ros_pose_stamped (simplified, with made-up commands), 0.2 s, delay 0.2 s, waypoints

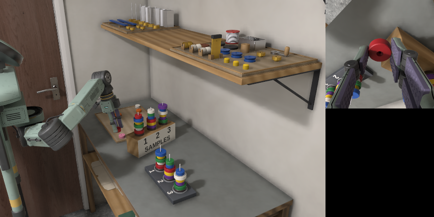R 596 -128 170, 17 -12 -98, 61 79 1, 34. Base. Camera 206 -1404 822, 41 82 -39, 89 -45 -2
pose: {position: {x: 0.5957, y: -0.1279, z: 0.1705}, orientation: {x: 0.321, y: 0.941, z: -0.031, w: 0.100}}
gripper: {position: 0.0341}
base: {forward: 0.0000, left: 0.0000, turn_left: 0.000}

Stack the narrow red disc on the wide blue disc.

pose: {position: {x: 0.6402, y: -0.2403, z: 0.1805}, orientation: {x: 0.322, y: 0.941, z: -0.034, w: 0.100}}
gripper: {position: 0.0000}
base: {forward: 0.0000, left: -0.0003, turn_left: 0.000}
